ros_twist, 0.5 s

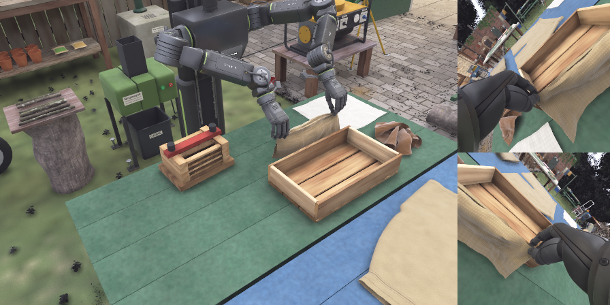R 607 -118 138, 4 -1 -100, 100 -5 4, 0, tips 16 44 100, 20 54 107, 3 42 103, -10 41 102, -23 43 92. L 623 125 139, 4 0 -100, -100 8 -4, 0, tips 17 -44 100, 18 -53 106, 4 -40 102, -10 -42 102, -24 -43 92. Base. Camera 1368 -839 858, -67 44 -60, 59 80 -6

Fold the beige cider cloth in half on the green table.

right_twist: {linear: {x: -0.056, y: 0.000, z: -0.036}, angular: {x: 0.01, y: -0.09, z: 0.06}}
right_gripper: {position: 0.000}
right_thumb: {thumb_x: 0.000, thumb_y: 0.000, thumb_z: 0.000}
right_index: {index_x: 0.000, index_y: 0.000, index_z: 0.000}
right_middle: {middle_x: 0.000, middle_y: 0.000, middle_z: 0.000}
right_ring: {ring_x: 0.000, ring_y: 0.000, ring_z: 0.000}
right_little: {little_x: 0.000, little_y: 0.000, little_z: 0.000}
left_twist: {linear: {x: -0.054, y: 0.000, z: -0.036}, angular: {x: 0.00, y: -0.09, z: -0.06}}
left_gripper: {position: 0.000}
left_thumb: {thumb_x: 0.000, thumb_y: 0.000, thumb_z: 0.000}
left_index: {index_x: 0.000, index_y: 0.000, index_z: 0.000}
left_middle: {middle_x: 0.000, middle_y: 0.000, middle_z: 0.000}
left_ring: {ring_x: 0.000, ring_y: 0.000, ring_z: 0.000}
left_little: {little_x: 0.000, little_y: 0.000, little_z: 0.000}
cmd_vel: {linear: {x: 0.000, y: 0.000}, angular: {z: 0.000}}
